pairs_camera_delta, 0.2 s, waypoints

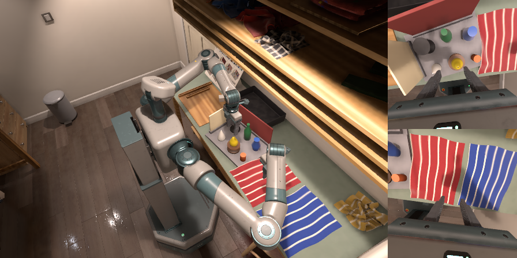R 382 265 1222, 11 65 75, 44 65 -63, 49. L 235 -1 1466, 12 65 75, 43 64 -63, 72. Base. Camera 1318, -11 -65 -75

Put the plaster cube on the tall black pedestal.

R: position x=+0 y=-1 z=+0 | L: position x=-26 y=-59 z=+12 rotation rx=+0.1 ry=-0.3 rz=+0.2
